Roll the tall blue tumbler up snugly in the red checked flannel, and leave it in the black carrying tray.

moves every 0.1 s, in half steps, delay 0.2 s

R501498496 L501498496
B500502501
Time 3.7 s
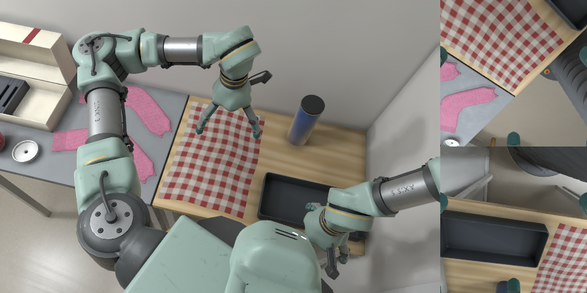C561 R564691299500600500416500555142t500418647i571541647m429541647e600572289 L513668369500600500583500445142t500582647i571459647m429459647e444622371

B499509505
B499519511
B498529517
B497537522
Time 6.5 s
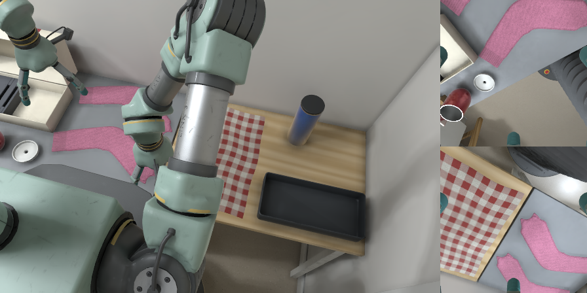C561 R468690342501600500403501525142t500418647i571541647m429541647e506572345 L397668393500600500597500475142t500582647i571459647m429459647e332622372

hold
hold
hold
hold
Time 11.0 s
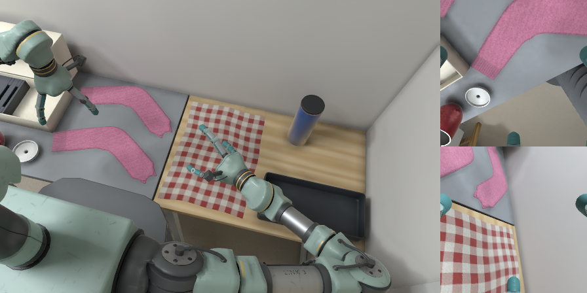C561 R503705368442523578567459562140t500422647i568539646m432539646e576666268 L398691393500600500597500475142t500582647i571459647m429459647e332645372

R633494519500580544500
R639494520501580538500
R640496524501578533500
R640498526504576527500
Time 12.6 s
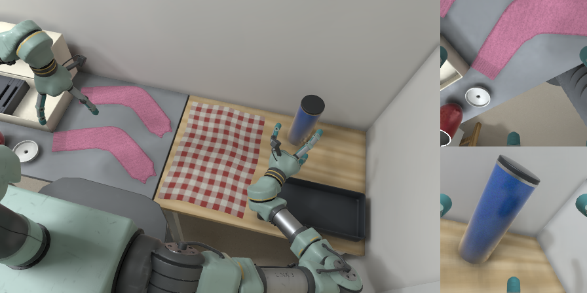C561 R571710380556507583583500444140t500422647i568539646m432539646e570682272 L398691393500600500597500475142t500582647i571459647m429459647e332645372

hold
hold
R498494498
R496492497
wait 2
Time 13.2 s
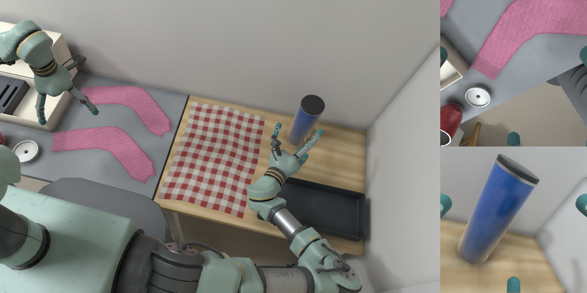C561 R571710380556507582583500444140t500422647i568539646m432539646e570682273 L398691393500600500597500475142t500582647i571459647m429459647e332645372

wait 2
R505500509
R511504522
R521512539
R527516552
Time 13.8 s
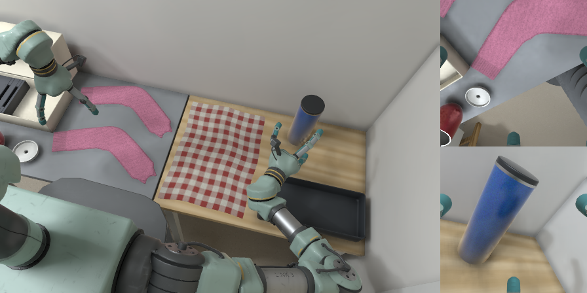C561 R571710380556507582583500444140t500422647i568539646m432539646e569682273 L398691393500600500597500475142t500582647i571459647m429459647e332645372

R530518557
R532516557
R531516553
R531514551e490504545
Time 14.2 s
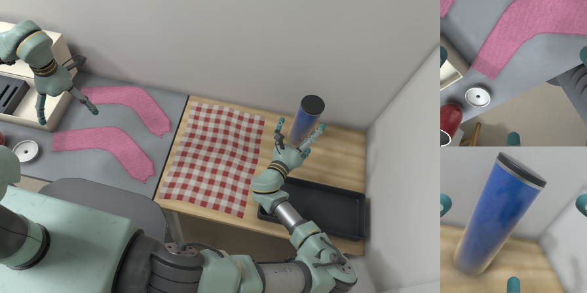C561 R576713388556507582583500444140t500422647i568539646m432539646e568684279 L398691393500600500597500475142t500582647i571459647m429459647e332645372

R531514551
R531512549
R528512544
R525508538
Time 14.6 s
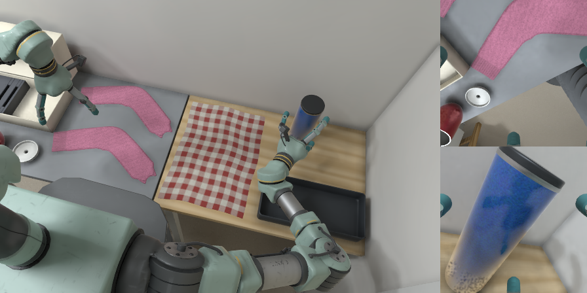C561 R581715396556507583583500444140t500422647i568539646m432539646e566685286 L398691393500600500597500475142t500582647i571459647m429459647e332645372

R517506525
hold
hold
hold
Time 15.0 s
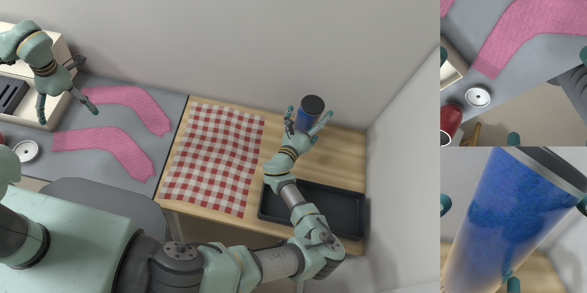C561 R585717402556507583583500444140t500422647i568539646m432539646e565686290 L398691393500600500597500475142t500582647i571459647m429459647e332645372

hold
Rt500505500i495497500m506497500
Rt500516504i492495502m509495502
Rt500516503i492495501m509495501
Rt500514502i492495501m509495501
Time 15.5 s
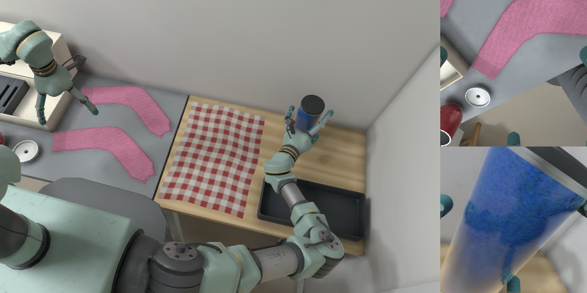C561 R585717403556507583583500444129t500428648i563537647m437536647e565686290 L398691393500600500597500475142t500582647i571459647m429459647e332645372

R498496498t500508500i493496500m507496500
Rt500507499i494496499m506496499
Rt500508499i494497499m505497499
Rt500509499i496498499
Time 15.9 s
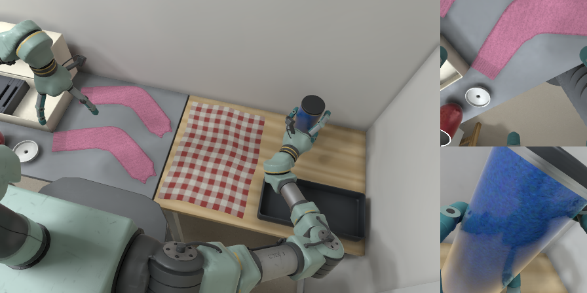C561 R585717403556507583583500444106t500442649i554531647m447531647e565686290 L398691393500600500597500475142t500582647i571459647m429459647e332645372

Rt500511499
Rt500513498i498498500m503497500
Rt500515497i497497500m504495500
Rt500517497i497494500m505492500
